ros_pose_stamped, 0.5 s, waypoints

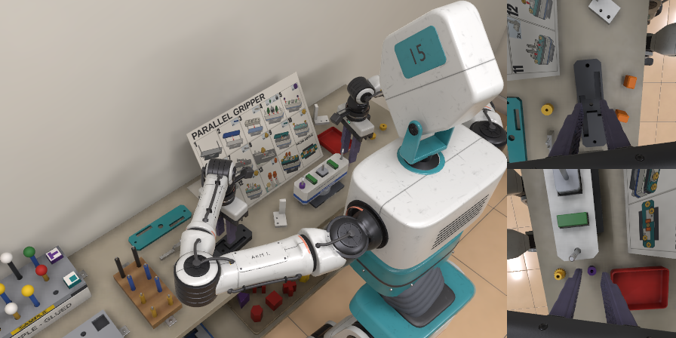R 397 -168 904, 0 0 -100, 98 -18 0, 34. L 365 330 926, 0 -1 -100, -97 -23 0, 30. Base. Camera -320 747 2070, 54 -40 -74, -60 -80 0
right_pose: {position: {x: 0.3973, y: -0.1677, z: 0.9036}, orientation: {x: -0.767, y: -0.642, z: 0.000, w: 0.003}}
right_gripper: {position: 0.0337}
left_pose: {position: {x: 0.3653, y: 0.3303, z: 0.9265}, orientation: {x: 0.783, y: -0.622, z: 0.005, w: 0.003}}
left_gripper: {position: 0.0295}
base: {forward: 0.0000, left: 0.0000, turn_left: 0.000}

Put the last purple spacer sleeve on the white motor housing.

right_pose: {position: {x: 0.3975, y: -0.1679, z: 0.9035}, orientation: {x: -0.767, y: -0.642, z: 0.000, w: 0.002}}
left_pose: {position: {x: 0.3652, y: 0.3442, z: 0.9041}, orientation: {x: 0.767, y: -0.642, z: 0.003, w: 0.000}}
base: {forward: -0.0001, left: 0.0000, turn_left: 0.000}
